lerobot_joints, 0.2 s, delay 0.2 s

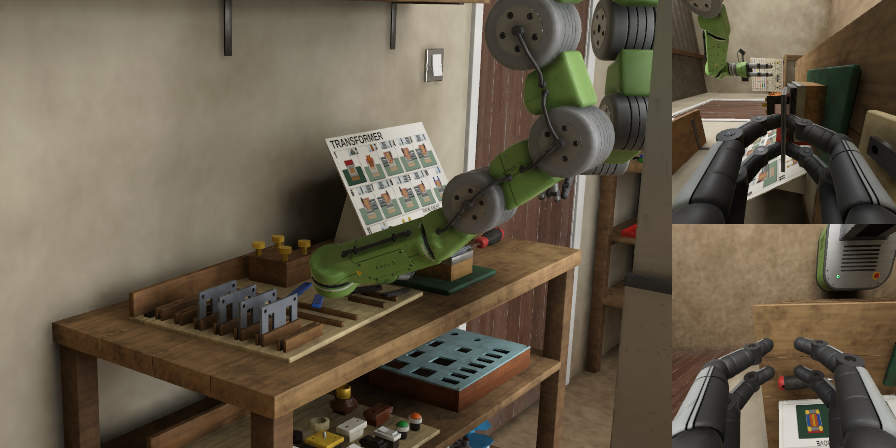R joints 50 -18 71 65 73 -162 -67, 333 -497 135, 0 0 -100, 0 100 0, 22, tips 18 -19 146, 18 19 147, -18 19 147, -18 -19 146. L joints 5 -24 64 26 124 -114 -76, 411 -26 82, 0 -100 -4, 0 4 -100, 0, tips 18 6 145, 18 -8 146, -18 -7 146, -18 7 145. Torso joints 774. Base. Camera -526 1487 536, 58 -78 -22, -80 -60 2
{"right_j1.pos": 50.0, "right_j2.pos": -18.0, "right_j3.pos": 70.9, "right_j4.pos": 64.9, "right_j5.pos": 73.1, "right_j6.pos": -162.5, "right_j7.pos": -67.3, "right_grip.pos": 17, "right_thumb_x.pos": 18.5, "right_thumb_y.pos": -18.8, "right_thumb_z.pos": 146.3, "right_index_x.pos": 18.4, "right_index_y.pos": 19.2, "right_index_z.pos": 146.9, "right_middle_x.pos": -18.4, "right_middle_y.pos": 19.0, "right_middle_z.pos": 146.8, "right_ring_x.pos": -18.4, "right_ring_y.pos": -19.4, "right_ring_z.pos": 146.3, "left_j1.pos": 4.8, "left_j2.pos": -24.2, "left_j3.pos": 64.3, "left_j4.pos": 25.8, "left_j5.pos": 123.7, "left_j6.pos": -114.4, "left_j7.pos": -76.5, "left_grip.pos": 0, "left_thumb_x.pos": 18.5, "left_thumb_y.pos": 6.2, "left_thumb_z.pos": 145.3, "left_index_x.pos": 18.4, "left_index_y.pos": -7.7, "left_index_z.pos": 145.9, "left_middle_x.pos": -18.4, "left_middle_y.pos": -7.2, "left_middle_z.pos": 145.6, "left_ring_x.pos": -18.4, "left_ring_y.pos": 6.8, "left_ring_z.pos": 145.5, "t1.pos": 774.0, "forward.pos": 0.0, "left.pos": 0.0, "turn_left.pos": 0.0}

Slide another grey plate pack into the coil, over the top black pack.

{"right_j1.pos": 50.0, "right_j2.pos": -18.1, "right_j3.pos": 70.9, "right_j4.pos": 64.9, "right_j5.pos": 73.1, "right_j6.pos": -162.5, "right_j7.pos": -67.3, "right_grip.pos": 17, "right_thumb_x.pos": 18.5, "right_thumb_y.pos": -18.5, "right_thumb_z.pos": 146.4, "right_index_x.pos": 18.4, "right_index_y.pos": 18.9, "right_index_z.pos": 146.8, "right_middle_x.pos": -18.4, "right_middle_y.pos": 18.9, "right_middle_z.pos": 146.8, "right_ring_x.pos": -18.4, "right_ring_y.pos": -19.4, "right_ring_z.pos": 146.1, "left_j1.pos": 3.2, "left_j2.pos": -24.1, "left_j3.pos": 63.5, "left_j4.pos": 26.3, "left_j5.pos": 123.2, "left_j6.pos": -112.0, "left_j7.pos": -78.5, "left_grip.pos": 0, "left_thumb_x.pos": 18.4, "left_thumb_y.pos": -22.5, "left_thumb_z.pos": 125.9, "left_index_x.pos": 18.4, "left_index_y.pos": 34.3, "left_index_z.pos": 113.0, "left_middle_x.pos": -18.4, "left_middle_y.pos": 34.0, "left_middle_z.pos": 113.8, "left_ring_x.pos": -18.4, "left_ring_y.pos": -34.0, "left_ring_z.pos": 114.6, "t1.pos": 774.0, "forward.pos": 0.0, "left.pos": 0.1, "turn_left.pos": 0.0}
